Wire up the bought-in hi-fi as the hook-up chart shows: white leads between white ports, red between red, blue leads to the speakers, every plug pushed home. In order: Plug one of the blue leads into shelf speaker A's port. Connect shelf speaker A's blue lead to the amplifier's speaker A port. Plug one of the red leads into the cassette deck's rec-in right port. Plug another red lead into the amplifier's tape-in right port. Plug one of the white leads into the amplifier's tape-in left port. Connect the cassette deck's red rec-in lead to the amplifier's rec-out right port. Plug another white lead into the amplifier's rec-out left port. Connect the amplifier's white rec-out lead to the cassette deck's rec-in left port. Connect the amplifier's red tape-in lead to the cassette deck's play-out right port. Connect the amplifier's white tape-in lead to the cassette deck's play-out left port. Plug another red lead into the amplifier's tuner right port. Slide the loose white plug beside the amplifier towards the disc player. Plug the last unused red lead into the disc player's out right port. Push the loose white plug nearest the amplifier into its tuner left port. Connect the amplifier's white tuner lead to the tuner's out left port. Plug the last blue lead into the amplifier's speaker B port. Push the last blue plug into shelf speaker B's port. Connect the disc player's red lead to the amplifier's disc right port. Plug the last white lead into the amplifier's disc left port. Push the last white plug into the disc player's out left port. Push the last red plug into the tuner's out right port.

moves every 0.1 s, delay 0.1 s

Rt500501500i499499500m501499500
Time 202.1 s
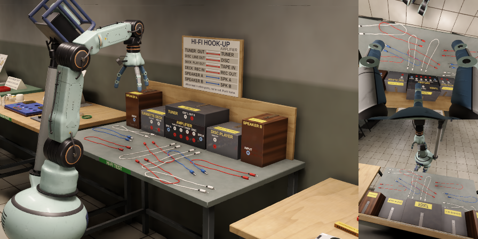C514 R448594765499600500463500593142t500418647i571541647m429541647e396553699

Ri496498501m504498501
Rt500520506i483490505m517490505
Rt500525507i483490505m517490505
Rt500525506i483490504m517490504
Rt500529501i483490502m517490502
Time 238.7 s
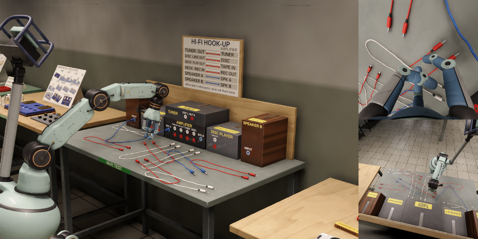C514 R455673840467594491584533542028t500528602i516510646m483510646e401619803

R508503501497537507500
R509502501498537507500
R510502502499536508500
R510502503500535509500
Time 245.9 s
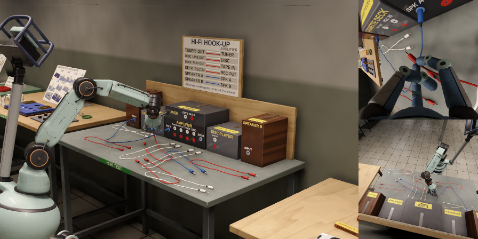C514 R460669863501571571485570430013t500527600i508499641m492500642e383597789

R483503531501535507500
R483510532502536507500
R485517532503534506500
R495520532503527504500
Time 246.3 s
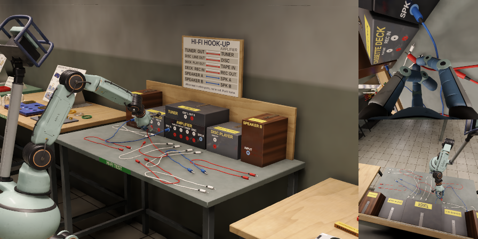C514 R455674876530571564446568451013t500527600i508499641m492500642e372591791

R505521530502519503500
R511515522501509501500
R510509513501503500500
R505504505
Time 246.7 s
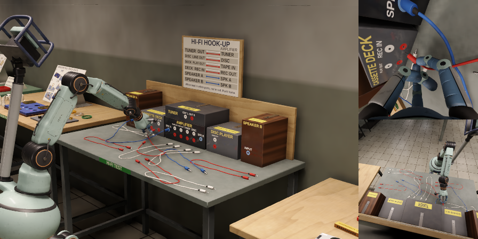C514 R458680885539570560436567463013t500527600i508499641m492500642e376596798

R502501502
hold
hold
R502500501499500501500
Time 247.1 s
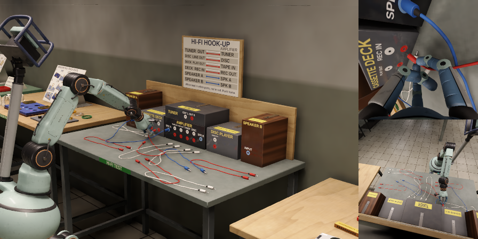C514 R459681886539570560436567463013t500527600i508499641m492500642e376596798

R504500502498500502500
R506500502498500502500
R505499502498500502500
R503500503
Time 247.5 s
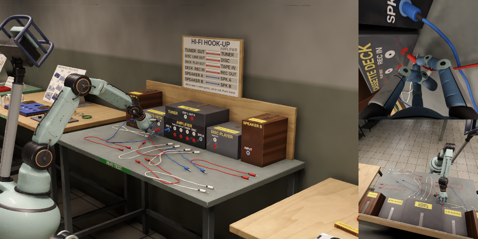C514 R461680887537573558434564461013t500527600i508499641m492500642e378598799

R501502504
R500503504
R500502504
R500502504
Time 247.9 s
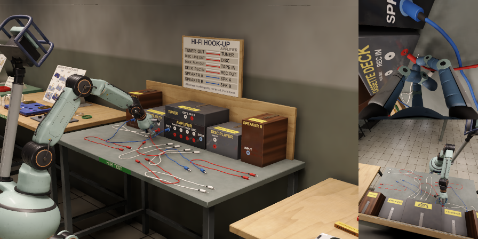C514 R461681888536573558434564461013t500527600i508499641m492500642e379599801

R500502504
R501498503
R502495503
hold
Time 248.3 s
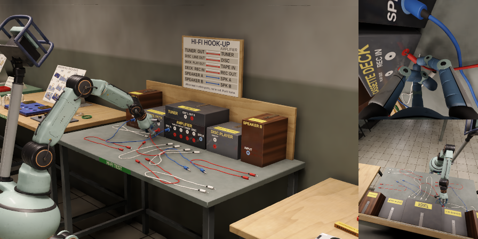C514 R461681889536573558434564461013t500527600i509501642m492501642e379599801

R501498502
hold
hold
hold
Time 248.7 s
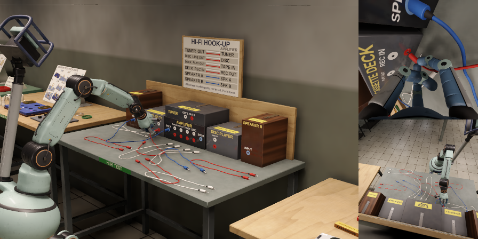C514 R461680890536573558434564460013t500527600i509502642m492502642e379599801

R501500501
hold
hold
hold
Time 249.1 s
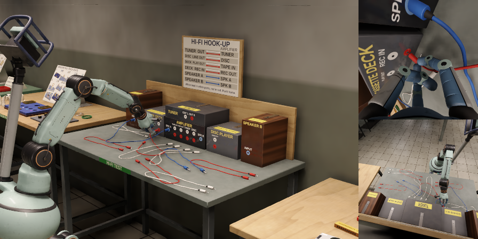C514 R461681890536573558434564460013t500527600i509502642m492502642e379599801

hold
R503498502499500501500
R506496503
R508496504
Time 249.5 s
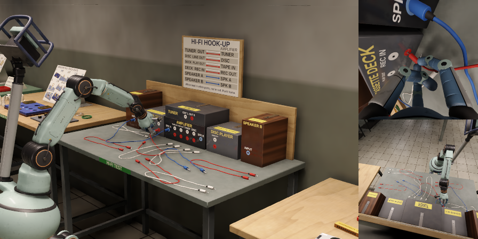C514 R462680890535574557433563460014t500527600i509502642m492502642e380600802

R508497506
R508496507
R510496508t500501501
R510498508t500501502i486492491m512492492
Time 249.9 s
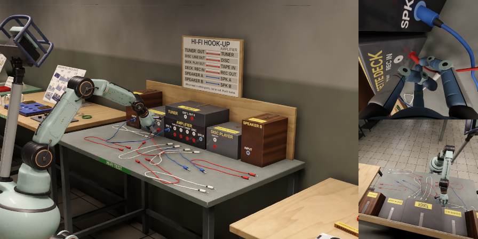C514 R464678892535574557433562459016t500528600i509506643m492506643e381602803

R509498507t500501503
Ri487491492m513491492
Rt500499498i487490491
R503502503
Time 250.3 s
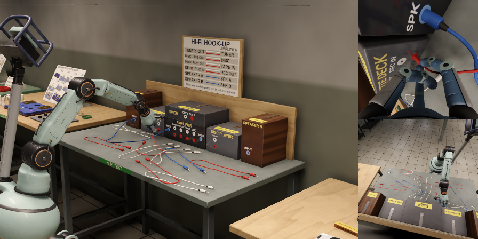C514 R465678892535575557433562459020t500528602i508510643m491509644e382602803

R499504500
R496505497
R495505496
Rt500500501i487496492m513496493
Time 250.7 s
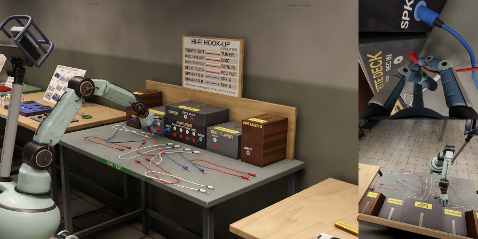C514 R463680891535574557433563460013t500527600i508501641m491501642e380601802

Ri488500494m513499494
R499500499t500501502m513500494
Rt500501502
hold
